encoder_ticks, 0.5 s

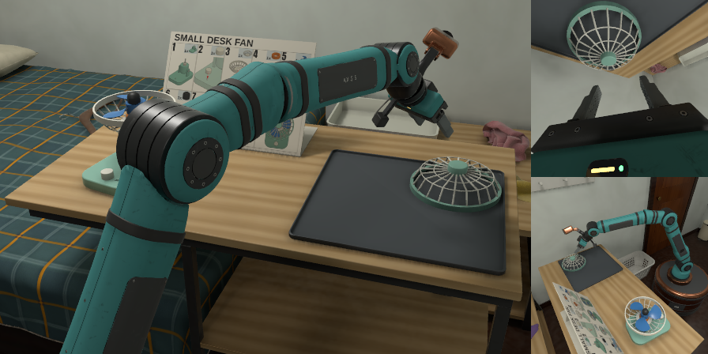R joints 13 26 71 -12 43 19, 1025 -255 959, 59 -29 -75, 44 90 0, 68. Base. Camera -206 -525 1506, 76 43 -49, 48 -88 -2
2196,2341,2860,1908,2534,2263,68,0,0,2048

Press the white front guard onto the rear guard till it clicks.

2223,2397,2846,1914,2470,2242,68,0,0,2048
